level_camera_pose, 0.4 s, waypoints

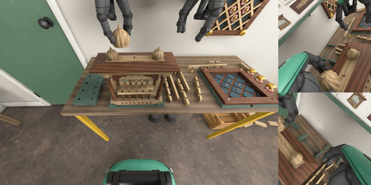R 147 98 305, -13 99 -6, -37 1 93, 54, tips 15 12 124, 24 81 125, 7 82 125, -10 40 66, -21 39 59. L -56 103 301, 12 99 0, -56 7 -83, 45, tips 15 -15 124, 24 -75 126, 7 -75 126, -10 -43 56, -22 -42 51. Base. Head 0 38. Camera 423, 0 78 63, 100 0 0
R537525326487599494463501593054t500500500i500500500m500500500r500500500l500500500 L486526325512599500444507417045t500500500i500500500m500500500r500500500l500500500 B500500500 E500500

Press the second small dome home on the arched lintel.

R538524326488599494463501593055l500500499 L496532325511599501437508423030t501483498i499510498m500507498 E501500
